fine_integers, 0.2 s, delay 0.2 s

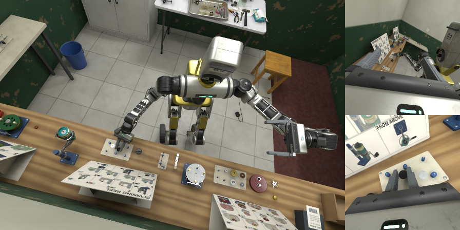R 318 -498 43, 70 -37 -61, -47 -88 0, 23. L 415 166 546, -11 -98 -15, -98 8 19, 110. Base. Camera 625 -291 1161, -44 11 -89, 4 99 11
31791,-49840,4256,25696,-6441,12574,2330,41463,16590,54592,13332,-12354,9178,11000,0,0,0

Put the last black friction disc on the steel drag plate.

31502,-51086,5429,25589,-6655,12516,2171,41472,16581,54578,13334,-12354,9177,11000,-21,-1,-1
